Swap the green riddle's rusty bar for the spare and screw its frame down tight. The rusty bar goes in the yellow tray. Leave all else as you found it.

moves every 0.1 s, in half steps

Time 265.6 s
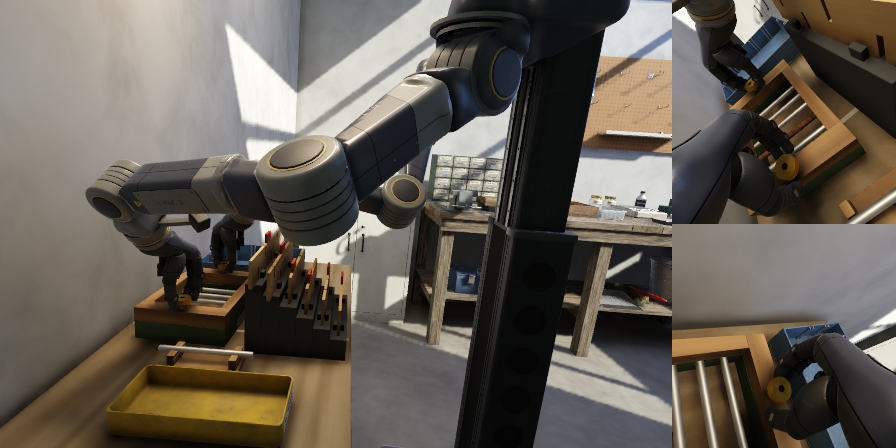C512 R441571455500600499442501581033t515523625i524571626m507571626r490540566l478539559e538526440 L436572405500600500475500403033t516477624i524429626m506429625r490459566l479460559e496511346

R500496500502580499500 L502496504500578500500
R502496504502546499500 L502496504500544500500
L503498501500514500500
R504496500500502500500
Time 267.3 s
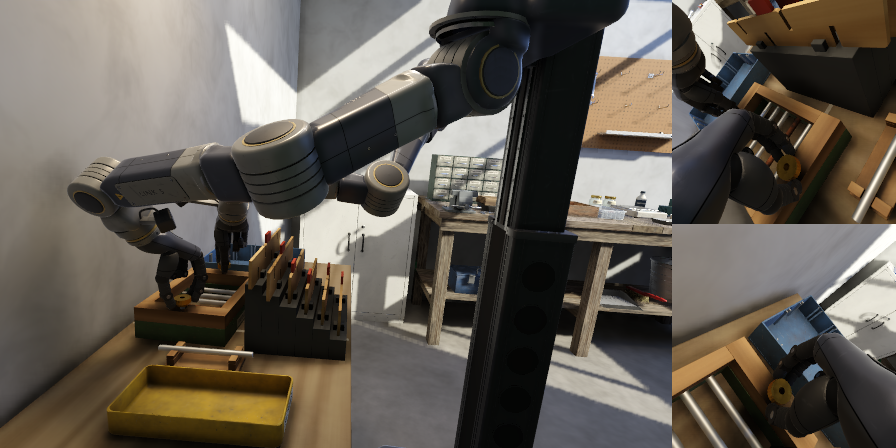C512 R440572455500600500467500595027t515525625i524568626m507568626r490540566l479539559e528519439 L436571405500600500449500414028t515475624i524433625m506432625r490459566l479460559e487507355

Ri500498500m500499500 L503500501500498500500t500496500i499500500m500505500
R503498501500498500500t500506498i499496499m500497498r500500499 Lt501496499i499502499m500502499
Rt500511497i499494498m499494497r500500497l500500498 Lt501490497i499505498m500504498r500500497l500500498
R501500502500482500500t501515495i498492497m499492496 L503498501500482500500e509502482
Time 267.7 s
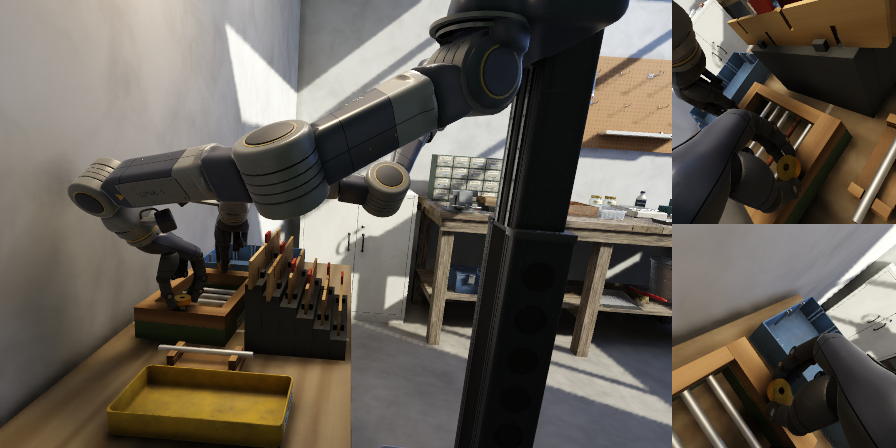C512 R440571455500600500466500594023t516528625i524566626m506566625r490540565l479539559e529520439 L436571405500600500449500414023t515472624i524434625m507434625r490459565l479460559e488507355

R503500501500450500500r500500497l501500497 L503498501498450501500r500500497l500500497
R504498500498422501500t501515496i499492498m500493498r500500497e556540511 L504498500499422503500t501492498r500500497
R504498500498406501500l501501498 L504498500501406502500r500500497l501499498
R504498503501402502500t500514496r500500497l500500498 L503498501500402500500t501491498i499506499m499505498r500500497l501499498e575530447
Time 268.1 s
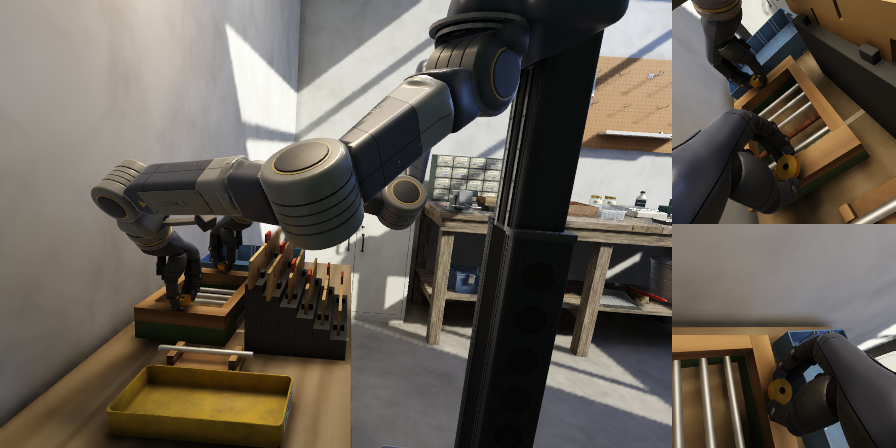C512 R440572455501600499423501564022t516529624i524566626m506566625r490540561l479540556e540528441 L436571405500600499500499400023t514472624i524434625m507434625r490460561l479460555e500513343

R502498504501404502500 L503500501500404500500t502489498m499506498r500500497l500499498e567532464
R501498502500408500500m500492497r500501497l500500498 L503500501500408500500t502488497i499507498m499507497l500500498e564544485
R501498502498412501500 L503498501500412500500r500499497l500500498
R501498502498414501500r500501498l500501498 L503500501500414500500m500507498l500499498
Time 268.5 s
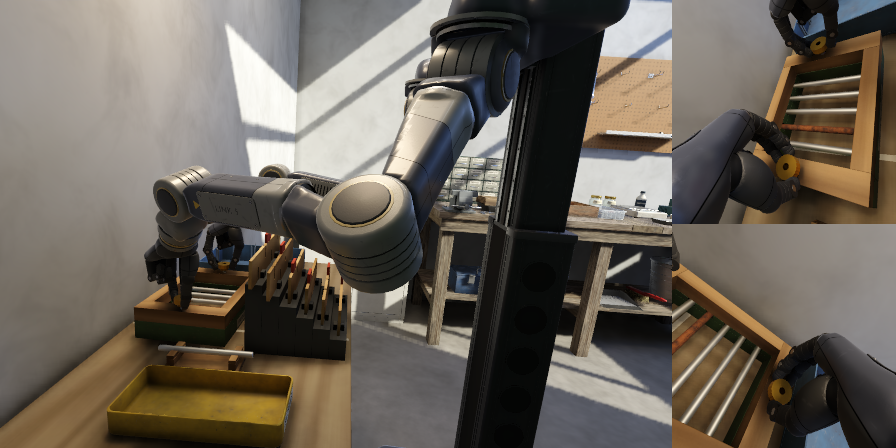C512 R440571455501600500400501508022t516529624i524565626m506566625r490541559l479540554e542535450 L436571405500600500558499418022t514471624i524434625m506434625r490460559l479459553e513521338

R501498502498412501500 L504498503498412501500
R503498501500408500500r500501498l500501498 L501498502498408501500m500506498r499499499l500499499
R503498501500404500500e428484525 L501498502500402500500
R502498504498398501500 L501498502500398500500
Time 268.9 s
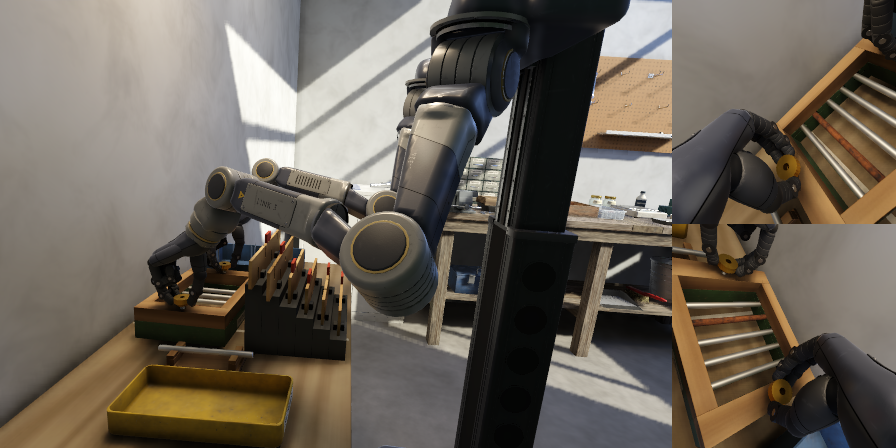C512 R440571455500600501423501436021t514528624i524564625m506565625r490542556l478541551e531535457 L436571405500600501598500483022t515471624i524434625m506435625r490458556l478458551e519532347

R501498502498396501500r499501499l500501500 L501500502498396501500
R501498502498396501500 L503502501497396499500e450510572
R501498502498396501500 L503500501497396499500
R501498502500398500500e410436540 L501498502497396499500
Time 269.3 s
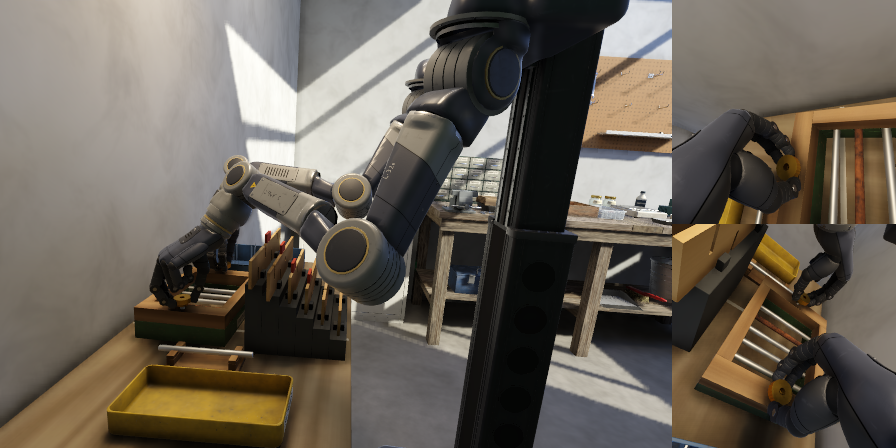C512 R440571455500600500492500400022t514528624i524564625m506565625r490543556l478542551e512527466 L436571405500600501582500557022t515472624i523434625m506435625r490458556l478458551e511535363

R501498502500404500500 L503498501497402499500
R500498500500412500500 L503498501497412499500
R502498499500434500500 L503496501499432498500e455476550
R503494501499468503500 L503494501499466498500t500488497r500499499
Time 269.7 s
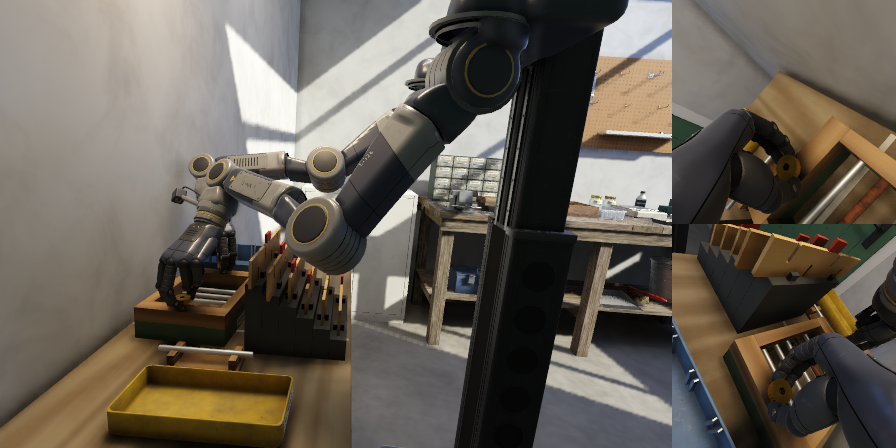C512 R440571455501600500554499416021t514528624i524564625m506565625r489543556l478542551e497512474 L436571406500600500531500595022t515472624i523434625m506435625r490458556l478458551e500531377

L503494501
R504494498 L504494500t499492498i500504499m500503499
Rt503514496m500493498 L503494501
hold
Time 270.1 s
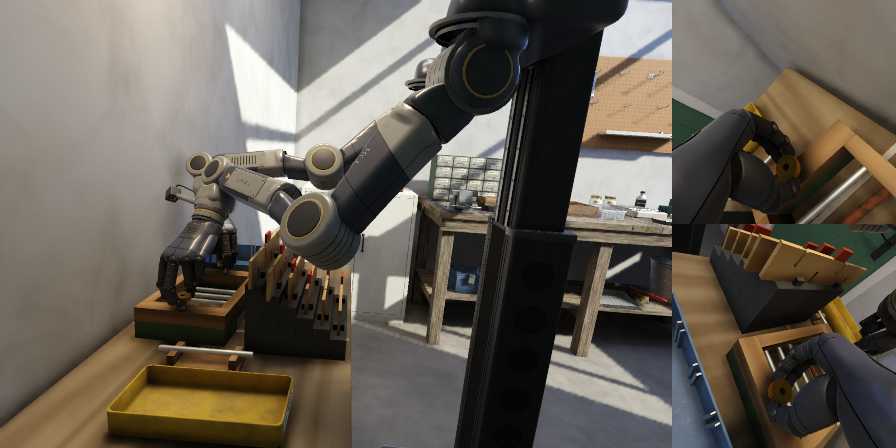C512 R440570455500600500557500418021t514529624i524564625m506565625r489543556l478542551e497512473 L436570406500600500527500596023t514472624i524434625m506435625r490457556l478458551e499530378

R502498499
hold
hold
hold
hold
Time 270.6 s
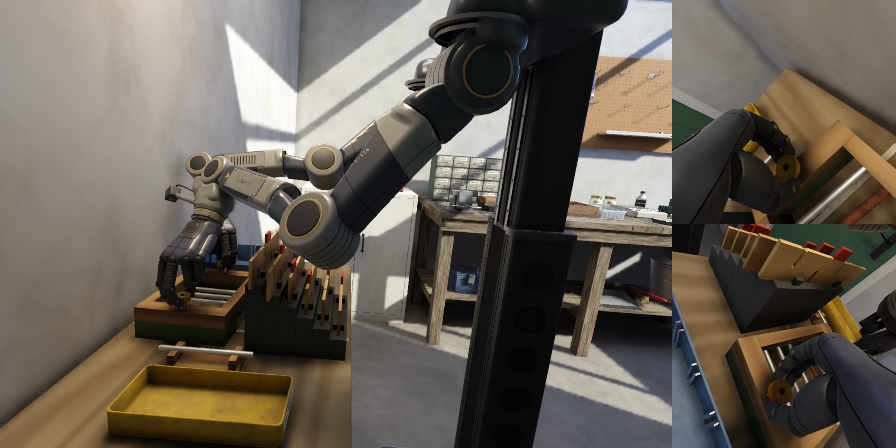C512 R440570455500600500557500418022t515528624i524564625m506565625r489543556l478542551e496512473 L436570406500600500527500596023t514472624i524434625m506434625r490457556l478458551e499530378

R506496499 L504498500
hold
L504498498
hold
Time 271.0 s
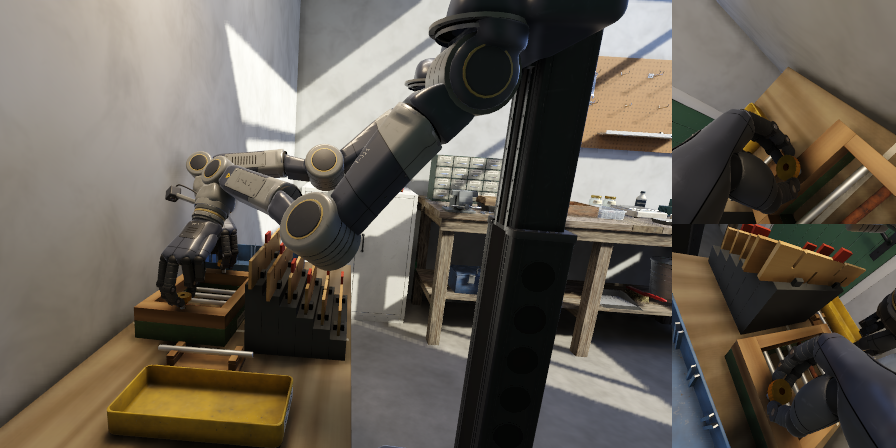C512 R440570455500600500557500418022t515528624i524564625m506565625r489543556l478542551e497513473 L436570405500600500527500596023t514472624i524434625m506434625r490457556l478458551e499530378

hold
R505476506500502500500 L501478497500504500500
R508458516500510500500 L498460492500512500500
R511468546500534500500 L495466480501542502500
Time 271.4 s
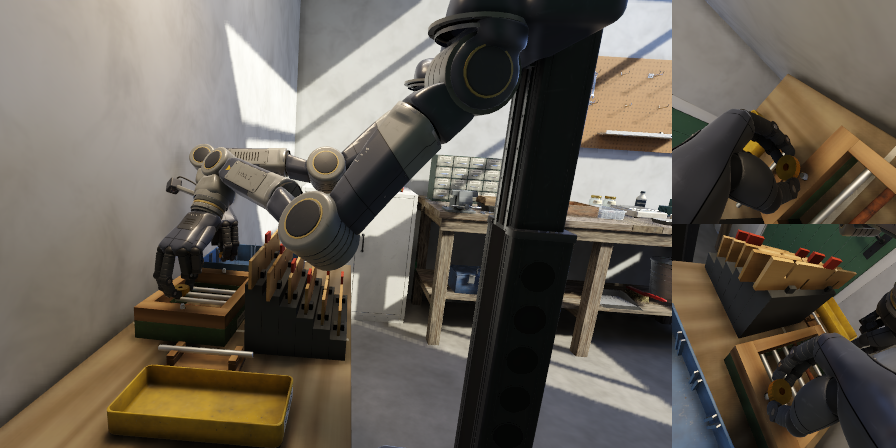C512 R440565458499600500551500414022t515528624i524564625m506565625r489543556l478542551e498514472 L435565404500600500535500594023t514472624i524434625m506434625r490457556l478458551e499529376

R518486580499560498500 L493484472501576502500e538514427
R520496599499572498500 L493494466500590500500t501490498i499506499m500505499e555516415
R519500602502574499500 L489498463500594500500t502488497m500505498e564512419
R519502602502574499500 L487498464500594500500m500506498e567508426
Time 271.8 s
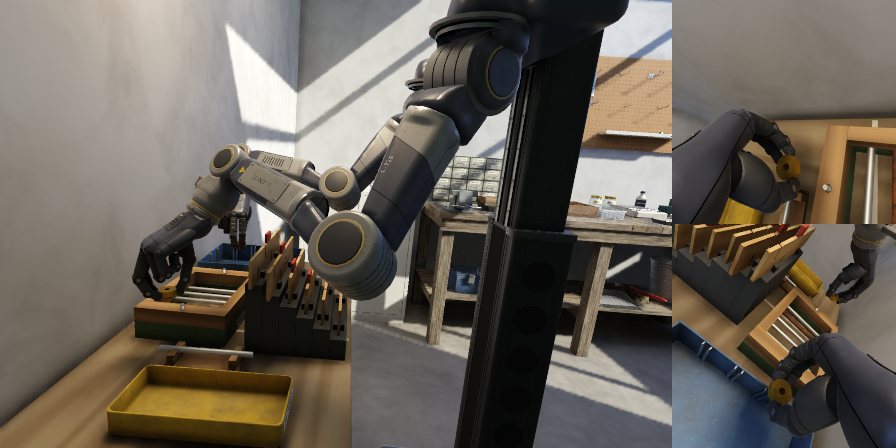C512 R444564479500600500499500400022t515528624i524564625m506565625r489543556l478542551e507525474 L433564396500600500587500550022t514472624i524435625m506435625r490457556l478458551e510533359

R518510595500572500500 L488498461500594500500t502486497i499508498m500507498e561498432
R513538575500556500500 L488498461500594500500e547486431
R510566550502534499500 L488498461500594500500e530472433
R506572526502516499500 L488500461500590500500e512460437
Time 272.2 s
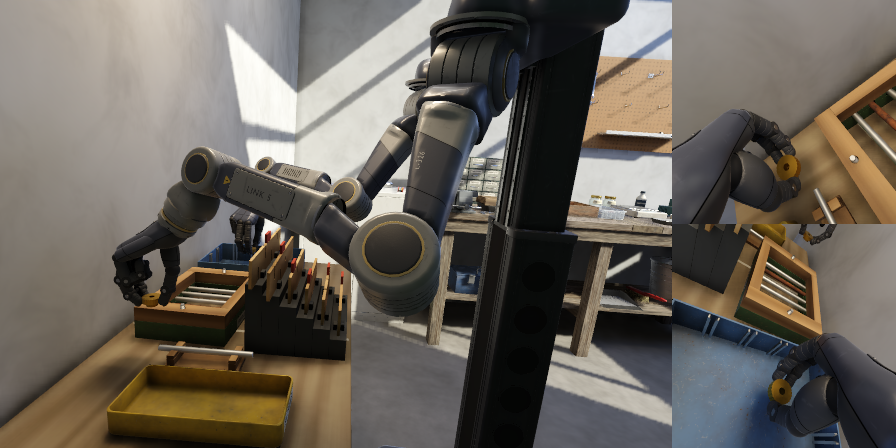C512 R447572493500600499464500407022t515528624i524564625m506565625r489543556l478542551e513532476 L430564389501600499599499490022t515471624i524435625m506435625r490457556l478458551e520530344

R502564508 L487498462501586502500
R501546502 L487498464502584499500
R503528501e502500499 L488498466502584499500
R502518499 L489500468500584500500
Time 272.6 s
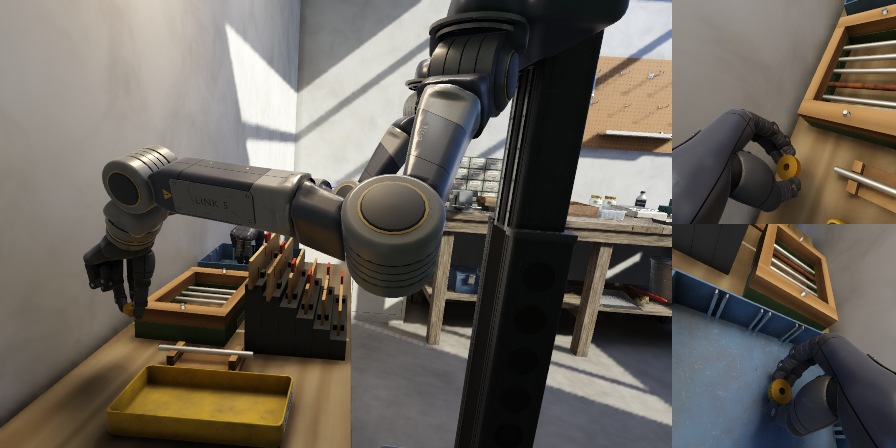C512 R447583494501600500462500408022t515528624i524564625m506565625r489543556l478542551e515533478 L427565381501600499573499432022t515471624i524435625m506435625r490457556l478458551e517520335

R502514499 L491504471500586500500
R503510501 L492518477503578501500
R503504501 L493544481503554501500t500487496
L495568485501530502500
